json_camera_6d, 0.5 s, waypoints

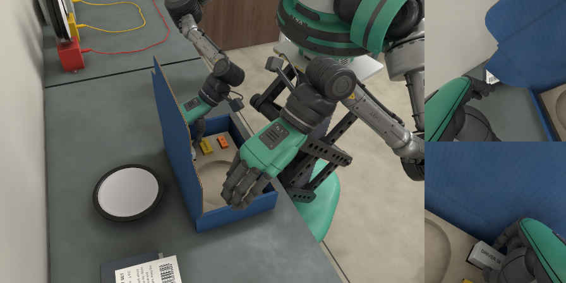R -69 11 881, -9 78 62, -94 15 -31, 16, tips 16 25 124, 16 67 125, 7 45 62, -11 43 56, -22 42 51. L 76 70 605, -1 69 72, 85 -37 37, 96, tips 15 12 123, 21 -106 124, 4 -106 125, -12 -107 122, -28 -104 102. Base. Camera 687, 1 -70 -72
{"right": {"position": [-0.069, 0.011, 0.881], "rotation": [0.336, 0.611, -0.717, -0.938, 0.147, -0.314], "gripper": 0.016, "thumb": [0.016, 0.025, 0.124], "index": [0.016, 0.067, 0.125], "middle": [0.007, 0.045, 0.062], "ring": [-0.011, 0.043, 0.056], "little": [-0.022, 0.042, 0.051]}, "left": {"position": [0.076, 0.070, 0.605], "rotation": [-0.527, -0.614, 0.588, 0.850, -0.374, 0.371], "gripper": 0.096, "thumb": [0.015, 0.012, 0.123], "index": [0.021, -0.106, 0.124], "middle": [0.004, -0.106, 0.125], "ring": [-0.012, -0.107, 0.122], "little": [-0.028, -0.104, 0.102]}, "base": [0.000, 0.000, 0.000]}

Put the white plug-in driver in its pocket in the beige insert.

{"right": {"position": [-0.070, 0.017, 0.885], "rotation": [0.332, 0.640, -0.693, -0.942, 0.194, -0.272], "gripper": 0.002, "thumb": [0.016, 0.026, 0.124], "index": [0.015, 0.066, 0.125], "middle": [0.007, 0.045, 0.062], "ring": [-0.010, 0.043, 0.056], "little": [-0.021, 0.041, 0.052]}, "left": {"position": [0.076, 0.070, 0.605], "rotation": [-0.526, -0.614, 0.588, 0.850, -0.374, 0.370], "gripper": 0.096, "thumb": [0.015, 0.012, 0.123], "index": [0.021, -0.106, 0.124], "middle": [0.004, -0.106, 0.125], "ring": [-0.012, -0.107, 0.122], "little": [-0.028, -0.104, 0.102]}, "base": [0.000, 0.000, 0.000]}
